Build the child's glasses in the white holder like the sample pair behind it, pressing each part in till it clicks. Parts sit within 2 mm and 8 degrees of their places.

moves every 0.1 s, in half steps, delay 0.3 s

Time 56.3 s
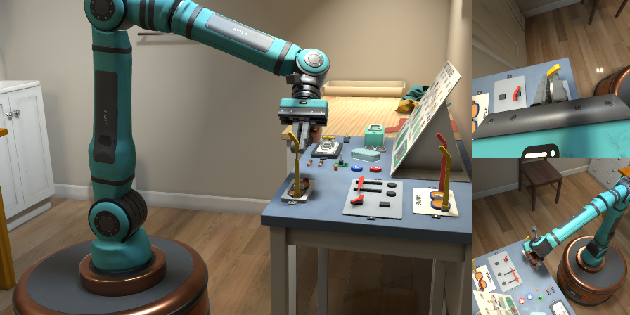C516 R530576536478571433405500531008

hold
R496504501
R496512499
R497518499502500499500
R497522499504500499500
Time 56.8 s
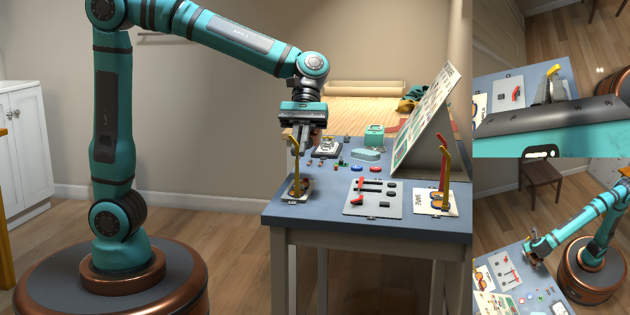C516 R531578536478571433405500531008

R497522499
R497524499506500498500
hold
hold
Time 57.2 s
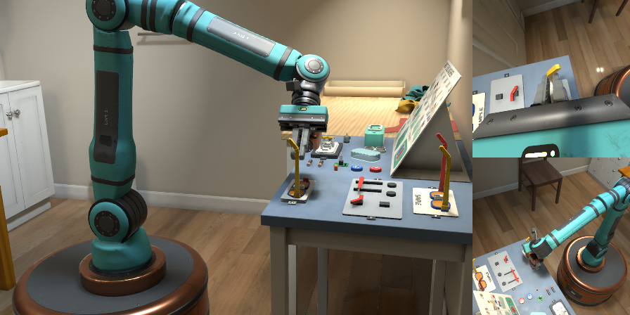C516 R530580536478571433405500531008

R497514499504500501500
R497506499502500499500
R497504499
hold
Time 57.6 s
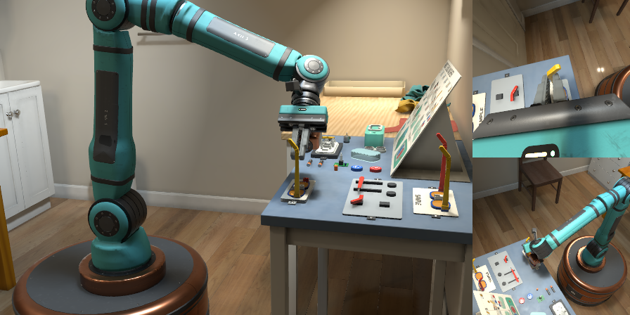C516 R530580536479571433405501531008

hold
hold
R498498501500500500500
R498494501
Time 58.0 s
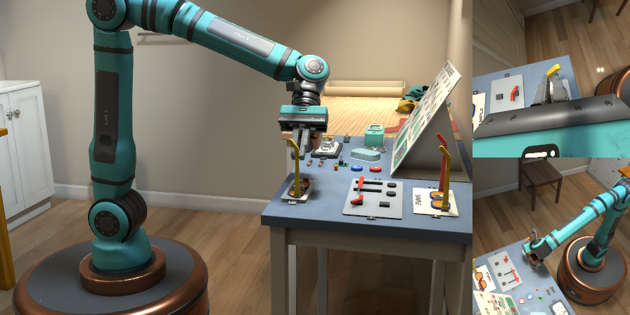C516 R531580536478571433405500531008

hold
hold
R498492501498500501500
hold
hold
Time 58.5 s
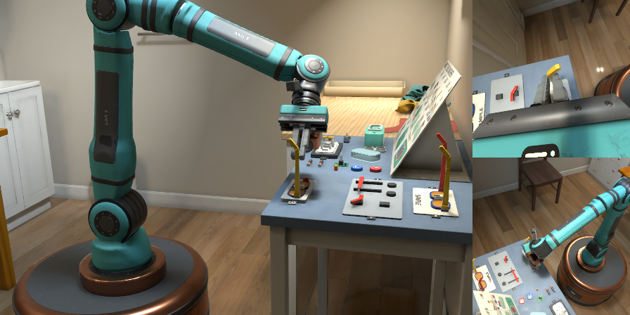C516 R531580536478571433405500531008

hold
R498496501499500498514
R498498501
hold
